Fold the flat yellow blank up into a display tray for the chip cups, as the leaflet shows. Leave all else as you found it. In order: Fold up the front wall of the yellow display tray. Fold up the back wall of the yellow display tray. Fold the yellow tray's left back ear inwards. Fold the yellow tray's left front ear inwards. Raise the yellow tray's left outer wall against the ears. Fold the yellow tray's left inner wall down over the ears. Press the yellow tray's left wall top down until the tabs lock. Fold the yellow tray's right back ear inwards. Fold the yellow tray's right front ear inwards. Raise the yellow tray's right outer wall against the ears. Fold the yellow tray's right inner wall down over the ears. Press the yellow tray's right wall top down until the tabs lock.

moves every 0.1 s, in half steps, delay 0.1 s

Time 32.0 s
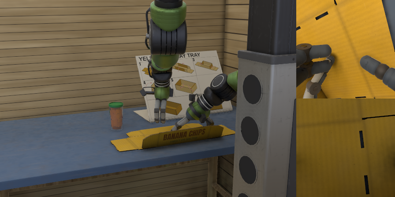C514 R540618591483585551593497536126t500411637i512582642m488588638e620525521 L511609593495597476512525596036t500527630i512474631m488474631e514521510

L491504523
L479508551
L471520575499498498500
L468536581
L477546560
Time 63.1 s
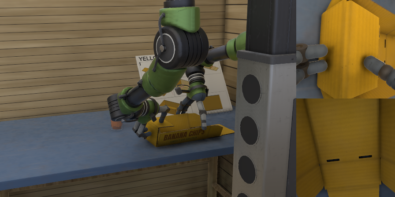C514 R539607589484598494463500593126t500406633i512595634m488597632e595519549 L505607571523572566579447531046t500532629i512470630m488469630e520524474

Ri500497502m500495503
Rt500506505i500493505m500492506
Rt500508506i500488508m500491506
Rt500512509i500483511m500486510
Rt500517511i500486509m500480512
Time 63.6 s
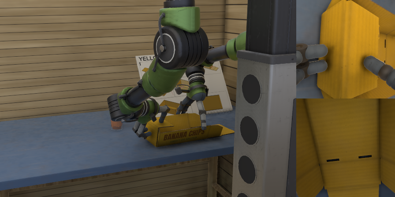C514 R539607589484598494463500593126t500407635i512592636m488594635e595519549 L505607571523572566579447531046t500532629i512470630m488469630e520524474

hold
Rt500513507i500489506m500487508 Lt500500501
Rt500511505i500490505m500489506
Rt500510504i500491504m500489505
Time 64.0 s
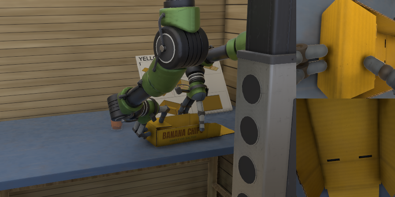C514 R539607589484598493463500593126t500420643i512578645m488580644e595519549 L505607571523572566579447531046t500532630i512470630m488469630e520524474

Rt500509504m500490504
Rt500507503i500499501m500492503
Rt500505502
Rt500503501i500501500m500493502
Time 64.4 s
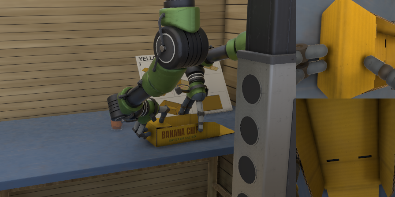C514 R539607589484598494463500593126t500427646i512573647m488574647e595519549 L505607571523572566579447531046t500532630i512470630m488468630e520524474

L503506500496498508500t500501500i500505500
Rt500502500 L503516497491494520500
Rt500501500i500499499 L503526497485492535500
L502528496483494542500i500505500
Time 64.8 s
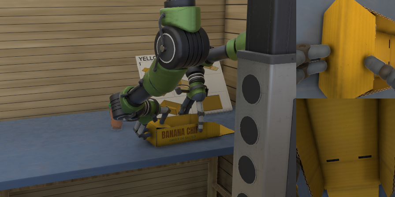C514 R539607589484598494463500593126t500428646i512574647m488573647e595519549 L505609571517575564581453534045t500533630i512473630m488469630e521524473

Rt500500501m500495502 L497528497481498544500i500505500
L496526495481500544500i500505500
Ri500501500 L495522497481500544500i500505500
Rt500501500 L495518497483500542500i500505500
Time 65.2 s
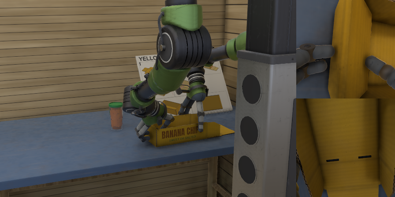C514 R539607589484598494463500593126t500425646i512573646m488574646e595519549 L504614571493584554590482539042t500534630i512479630m488469630e521523467

L495512497485500535500i500505500
Rm500495502 L493508498490500526500i500505500
Rm500495503 L492504496494500515500t500496499i500501500m500503500
L493502495t500487495i500506497m500509498
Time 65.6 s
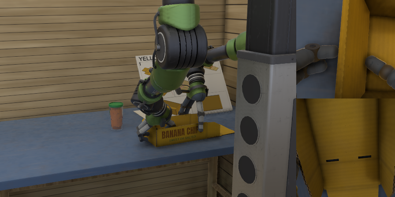C514 R539607589484598494463500593126t500425646i512574646m488574646e595519549 L503616570480585548592499540040t500534630i512484630m488469630e520523466

Rm500495503 L495500497497500505500t500480491i500510494m500514495
L497500497498500507500t500481490i500511493m500513494
Rm500494502 L499498498498500507500t500485493i500514494m500513496
Rm500493502 L502496499t500488495i500515495m500509498
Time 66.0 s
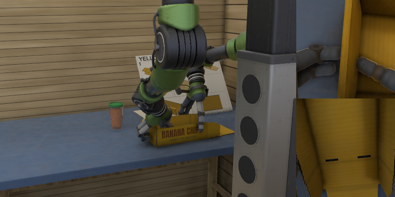C514 R539607589484599494463499593126t500425645i512574646m488575647e595519549 L502616570476585547592503540017t500520624i512488627m488482625e519523466

Rt500502501 Lm500506500
L502496499t500487495i500517493m500505500
L502496499i500518491m500505499
L502496499t500486494i500519491m500506498
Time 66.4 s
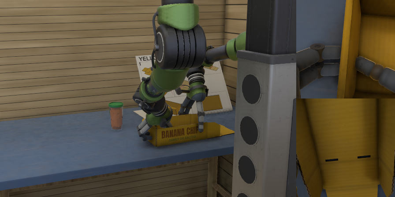C514 R539607589484599494463500593126t500424645i512574646m488573647e595519549 L501616570475585547591505540012t500519626i512489630m488488626e519523465

Lt500485493i500519490
Rt500503502m500496502 Lt500485492i500519489m500506497
hold
hold
R500492503500496500500 L502502499
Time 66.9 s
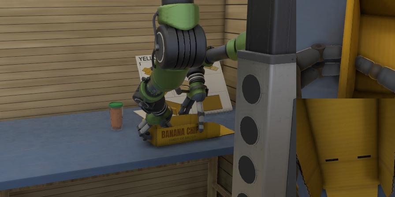C514 R539607589484599494463500593126t500424645i512574646m488574647e595519549 L501615570475585547591505540011t500518627i512490630m488489627e519523465

R497482505500494500500t500504501m500495501 L502506499498500501500
R495466507508492504500 L502510499
R497450505518496509500t500504501 L502510499
R498438504524508511500m500502499 L503510497
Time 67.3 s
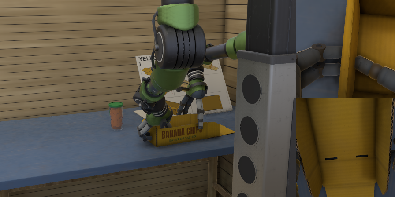C514 R539603590483598497460496592126t500427646i512574646m488569648e596520547 L501616570474585546591505541010t500517627i512490630m488490626e519523465

R498434504526520512500t500501500m500504499
R500452503519520510500m500504499 Lt500487493m500506497
R501474502t500498499
Rt500497499
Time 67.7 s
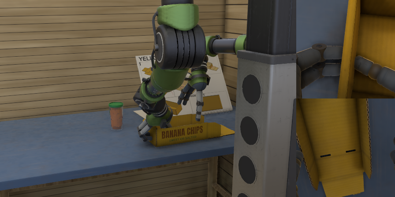C514 R538595590477597510469483593126t500428646i512574646m488573647e602522540 L501616570474585547591505541009t500517627i512491629m488490626e519523466

hold
R500500500
hold
R497498500496510501500t500509500i500491500m500492500
